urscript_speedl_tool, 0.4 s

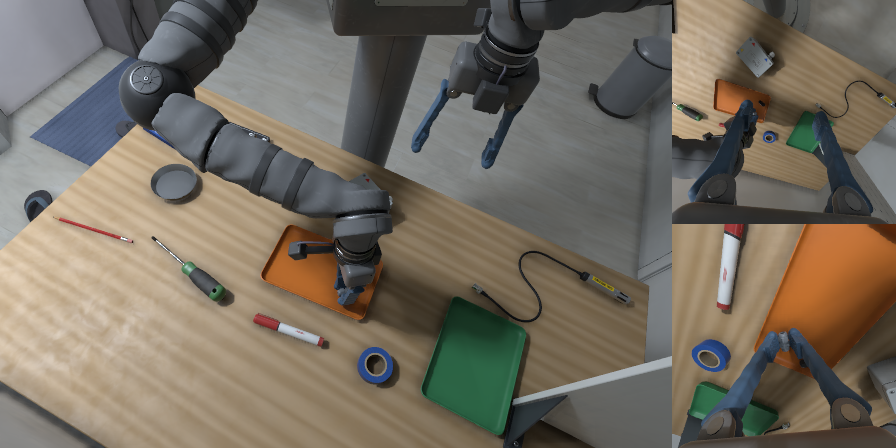R 91 731 283, 2 100 -8, -23 8 97, 16. L 229 456 417, 0 100 0, 98 0 -21, 96. Camera 1517, 9 86 51, 100 -10 0

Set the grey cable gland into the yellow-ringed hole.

speedl(in_tool([-0.005, -0.001, -0.129, 0.00, -0.29, 0.60]), a=5) # right
rq_move(228) # right
speedl(in_tool([0.000, 0.000, 0.000, 0.00, 0.00, 0.00]), a=5) # left
rq_move(60) # left
